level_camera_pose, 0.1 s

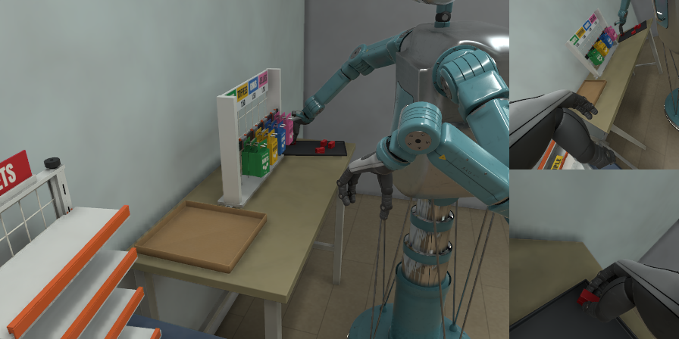R 147 677 1855, -26 96 -7, -26 0 97, 12, tips 15 34 124, 24 60 125, 6 61 125. L 213 430 774, 0 100 0, 63 0 -77, 70, tips 15 -4 125, 24 -89 126, 7 -90 126. Base. Camera 703, -1 40 91, 100 4 0
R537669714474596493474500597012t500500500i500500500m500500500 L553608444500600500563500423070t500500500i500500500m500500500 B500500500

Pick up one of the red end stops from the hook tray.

R537667714474596493474500597000t501514495i499493497m500493497
